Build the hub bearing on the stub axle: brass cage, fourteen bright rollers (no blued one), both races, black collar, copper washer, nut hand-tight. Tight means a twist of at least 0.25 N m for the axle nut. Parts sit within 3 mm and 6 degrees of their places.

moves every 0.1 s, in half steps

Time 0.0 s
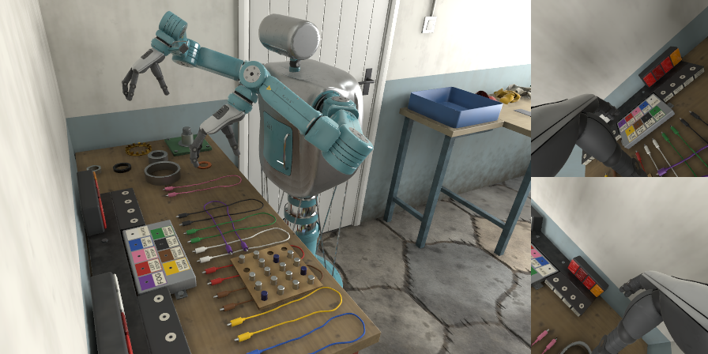C529 R411595550500600500413500450096t515488623i521606624m504606625e428578629 L473611477500600500587500550096t515512623i521394624m504394625e552596458

hold
R502494501 L500494500
R502478501e507476504 L502480501e491500504
R502460501e512454508 L501462502e486492506
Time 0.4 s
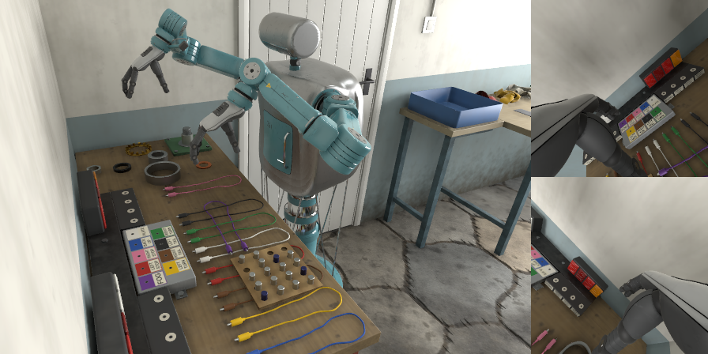C529 R411591550500600500413500450096t515488623i521606624m504606625e428576629 L473608477500600500587500550096t515512623i521394624m504394625e551596459

R504448501499500502500e515444506 L503450503e485482508
R501446502e516446502 L502446501e483478510
R498454499e514452502 L498454499e487476509
R498464499e510460503 L498464499e493476509
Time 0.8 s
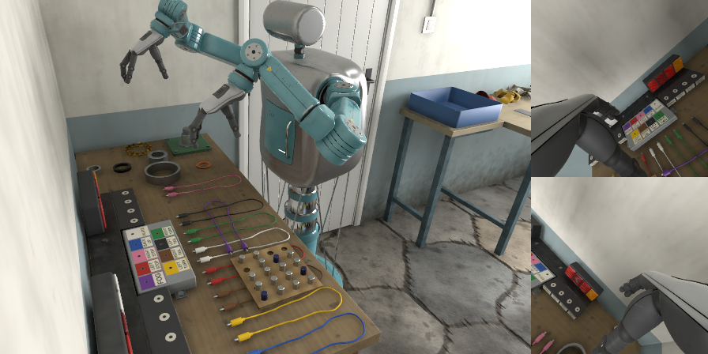C529 R411581551500600500413500450096t515488623i521606624m504606625e432564629 L473597477500600500587500550096t515512623i521394624m504394625e548591461

R500464500e510458503 L500462500e493476509
R498464499e510456503 L499462498e491478510
R499474498e507462504 L498474499e493484509
R497492497501500498500e503480503 L498492499e494500507
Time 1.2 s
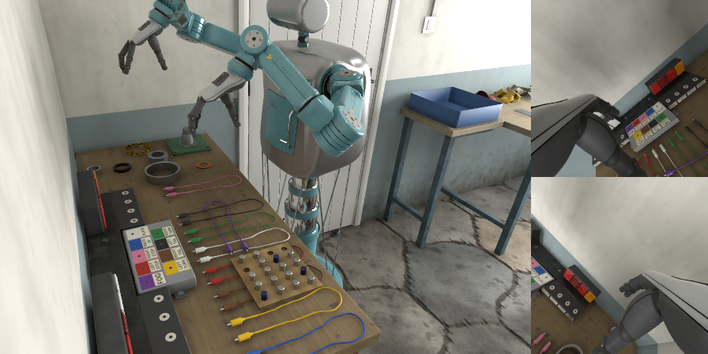C529 R411574551499600500413500450096t515488623i521606624m504606625e434556630 L473591477500600500587500550096t515512623i521394624m504394625e547586463

L498500499
hold
hold
hold
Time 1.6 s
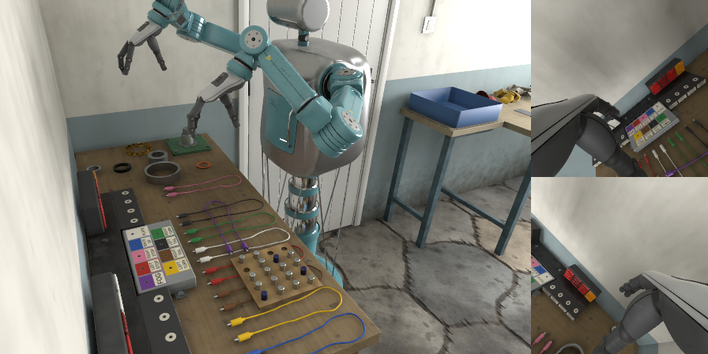C529 R411575550501600500413501450096t515488623i521606624m504606625e434555630 L473591477500600500587500550096t515512623i521394624m504394625e546587463

hold
Ri499500500m500491500
Ri497500500m500470494
Ri495500500m501447474
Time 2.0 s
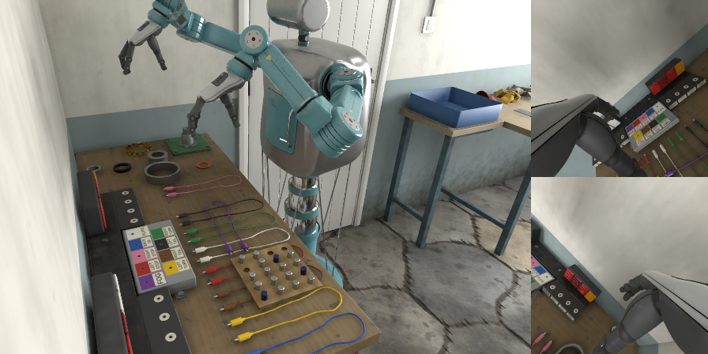C529 R411575550500600500413501450096t515488623i520606624m504595625e434555630 L473591477500600500587500550096t515512623i521394624m504394625e546587463

Ri495500500m502449453
Rm502469457
Rm501490474
hold
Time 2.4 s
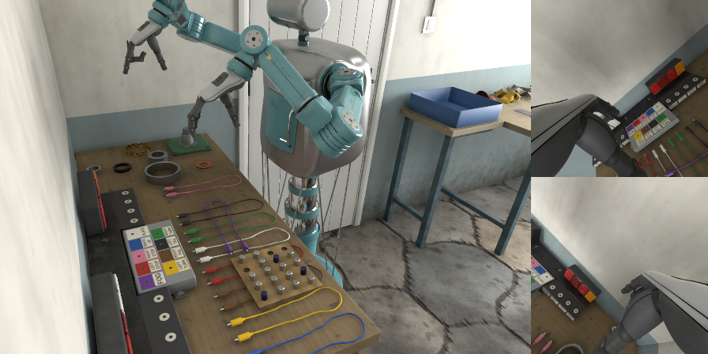C529 R411575550500600500413501450072t515488623i515605624m506544576e434555630 L473591477500600500587500550096t515512623i521394624m504394625e546587463

hold
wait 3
B500501501
B498505509
B495514524
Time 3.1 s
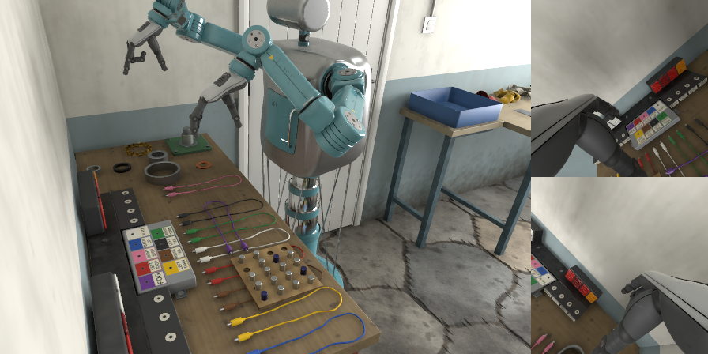C529 R412575547501600500414501448072t515488623i515605624m506544575e434555628 L476591475500600500586500552096t515512623i521394624m504394625e548587463

B492525540
B490533553
B487538562
B486540567
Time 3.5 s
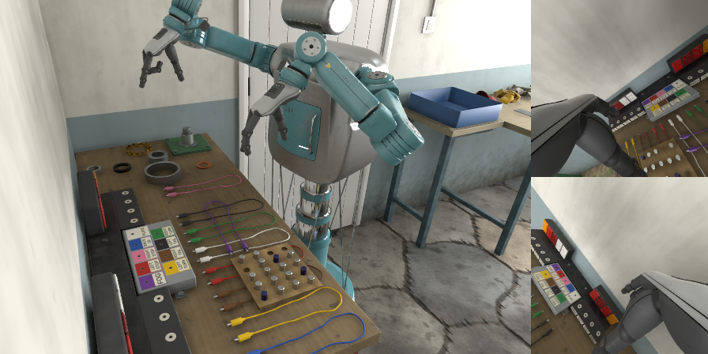C529 R431575519501600501423501437072t515488623i515605624m506544575e441555602 L504591456500600500577500563096t515512623i521394624m504394625e579587455

B486539566
B488535559
B490529549
L495500503 B493521535
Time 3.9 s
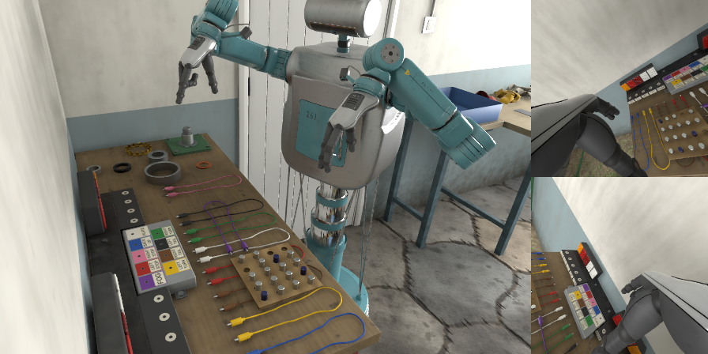C529 R463575487500600501436501423072t515488623i515605624m506544575e455555572 L547591440500600500563500577096t515512623i521394624m504394625e617587453

B496511519
hold
hold
hold
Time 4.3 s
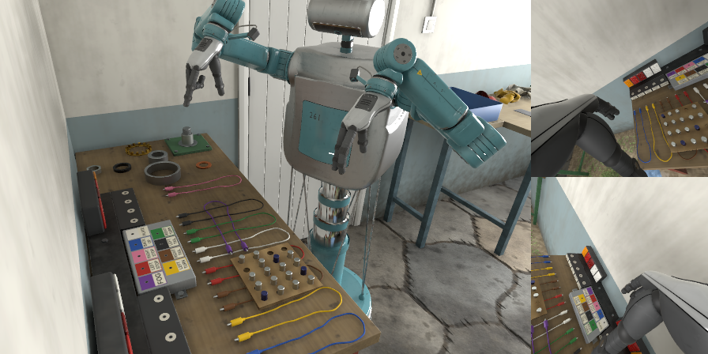C529 R466575485500600501438501422072t515488623i515605624m506544575e458555567 L550591439500600500562500578096t515512623i521394624m504394625e624587454

hold
hold
hold
hold
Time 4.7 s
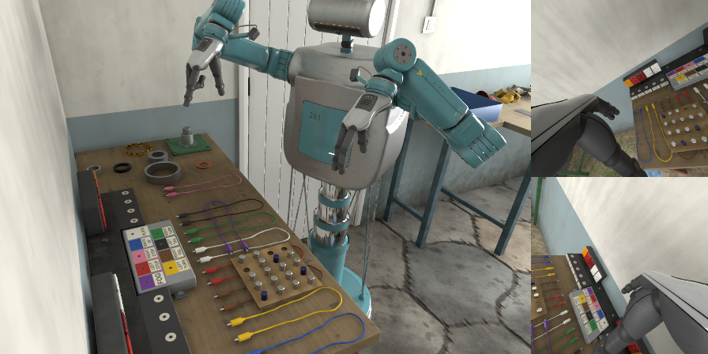C529 R466575485500600500438501422072t515488623i515605624m506544575e457555567 L550591439500600500562500579096t515512623i521394624m504394625e623587454

hold
hold
hold
hold
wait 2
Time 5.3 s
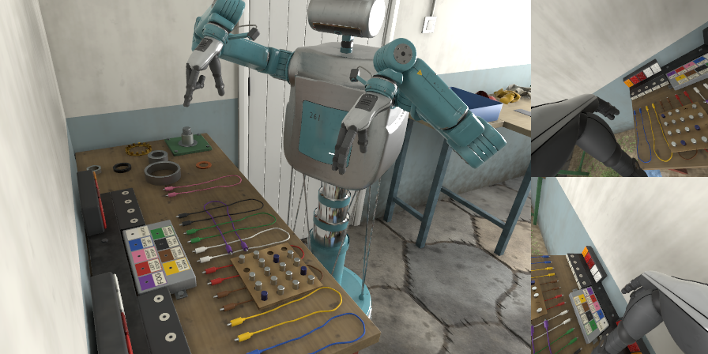C529 R466575485500600500438501422072t515488623i515605624m506544575e457555567 L550591439500600500562500579096t515512623i521394624m504394625e623587454

R502502499499500498500
R507508496496500491500
R517514492495500482500
R524518488491500473500
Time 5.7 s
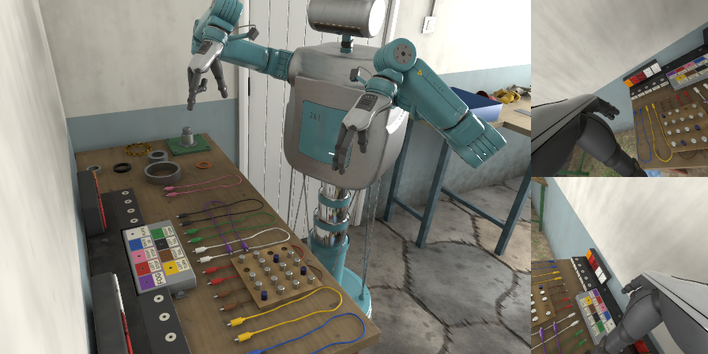C529 R469577484509600497438504421072t515488623i515605624m506544575e457557567 L550591439500600500562500579096t515512623i521394624m504394625e623587454

R533522486488500461500
R539522486487502451500e483538508
R547518486485506442500e482540514
R551510487484508431500e481546517
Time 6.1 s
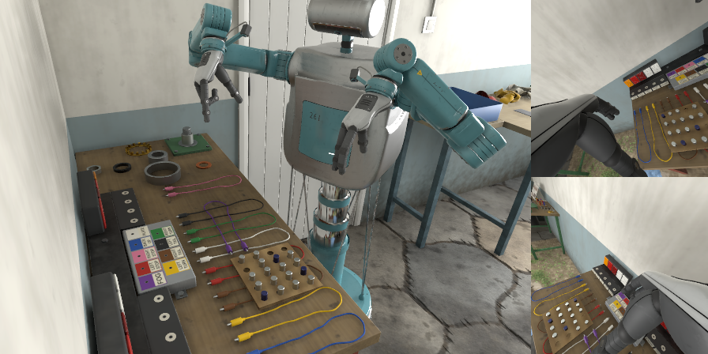C529 R479580480545588486440519422072t515488623i515605624m506544575e453564569 L550591439500600500562500579096t515512623i521394624m504394625e623587454

R549500489483512420500e478558519 Le500500500
R544488492484516410500e478566525
R533478495488518401500e480572528
R516454500491522392500
